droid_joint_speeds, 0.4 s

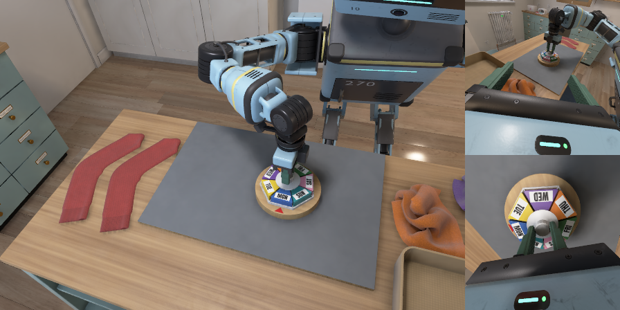R joints 144 46 -100 100 -77 91 155, 535 -243 892, 0 -1 -100, -98 20 0, 29. L joints 71 56 6 137 -74 65 -8, 408 189 1072, 40 -88 -24, -91 -39 -12, 110. Torso joints 275. Base. Camera 1101 -201 1600, -64 -21 -74, -21 97 -9

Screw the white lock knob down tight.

[0.00, 0.00, 0.00, 0.00, 0.00, 0.00, 0.00, 0.63, 0.01, 0.00, -0.01, 0.00, 0.00, 0.00, 0.00, 0.00, 0.000, 0.000, 0.000, 0.000]
